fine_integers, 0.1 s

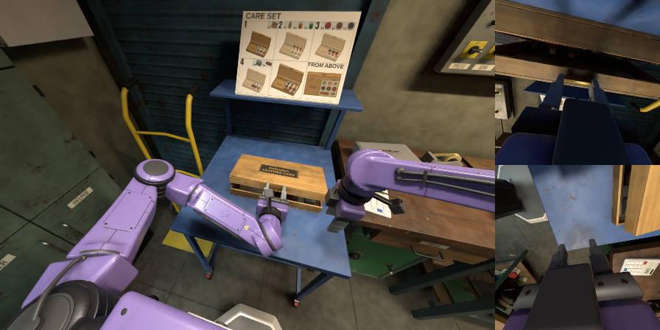R 422 -151 968, 0 0 -100, 100 1 0, 44. L 522 26 924, 97 1 -22, -2 100 0, 50. Base. Camera 129 23 1412, 70 20 -69, 27 -96 0
42165,-15068,96759,22028,22360,27,4382,52184,2627,92390,-135,17953,108,4981,0,0,0

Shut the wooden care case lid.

42184,-15088,96736,22030,22363,25,4382,51678,2583,90224,-112,17510,135,3947,8,-2,-1
